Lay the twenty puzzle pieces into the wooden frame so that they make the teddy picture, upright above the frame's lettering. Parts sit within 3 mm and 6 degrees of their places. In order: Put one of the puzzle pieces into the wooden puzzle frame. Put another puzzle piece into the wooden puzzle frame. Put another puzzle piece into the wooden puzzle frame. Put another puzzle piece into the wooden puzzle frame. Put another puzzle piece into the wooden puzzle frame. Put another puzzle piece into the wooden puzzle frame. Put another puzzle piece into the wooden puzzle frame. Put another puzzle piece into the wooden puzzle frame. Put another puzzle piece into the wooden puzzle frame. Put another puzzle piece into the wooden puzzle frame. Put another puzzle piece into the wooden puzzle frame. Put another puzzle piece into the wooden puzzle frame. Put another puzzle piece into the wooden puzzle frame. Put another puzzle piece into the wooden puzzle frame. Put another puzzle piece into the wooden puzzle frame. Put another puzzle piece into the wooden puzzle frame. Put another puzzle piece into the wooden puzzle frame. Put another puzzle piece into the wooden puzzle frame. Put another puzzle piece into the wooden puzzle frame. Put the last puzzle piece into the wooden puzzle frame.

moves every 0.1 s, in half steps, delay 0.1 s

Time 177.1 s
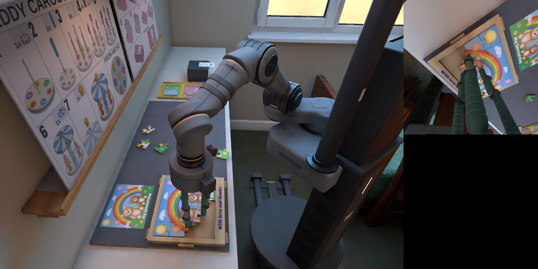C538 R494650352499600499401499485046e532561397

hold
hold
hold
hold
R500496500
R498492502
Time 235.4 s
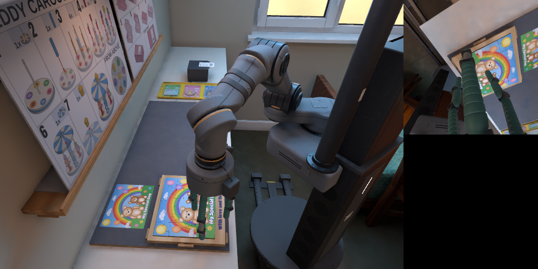C538 R505640344499600498402498478088e538558394

R550456591502514500500
R556464602502516498500
R559474606502518498500
R559488606504518497500
R561498607504518497500
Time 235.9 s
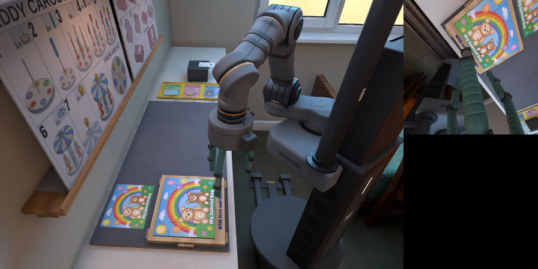C538 R517630368498600497400498491090e551545418

R561500607504518497500
R559500606501516496500
R556502600501516496500
R552502591504516497500
R543502574504512497500
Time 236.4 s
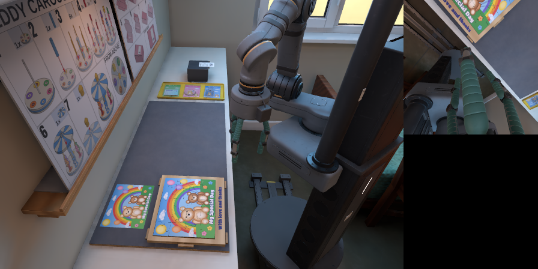C538 R533629396499600498400499507090e566537444

R531500553502508498500
R518500532502506498500
R509502515
hold
R500500502
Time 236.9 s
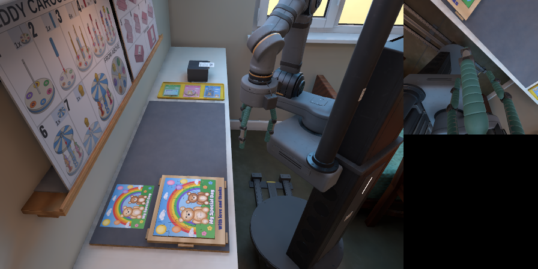C538 R540629409499600499401499515090e574536454

hold
hold
hold
hold
hold
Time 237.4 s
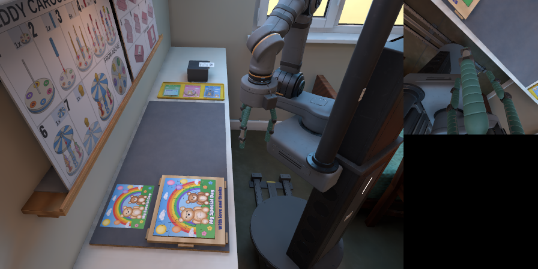C538 R540629409500600499401500514090e573536454

hold
hold
hold
hold
hold
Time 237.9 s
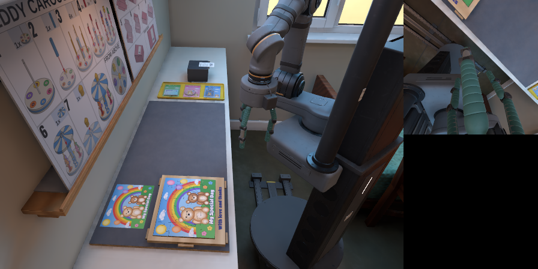C538 R540629409500600499401500514090e573536454

done
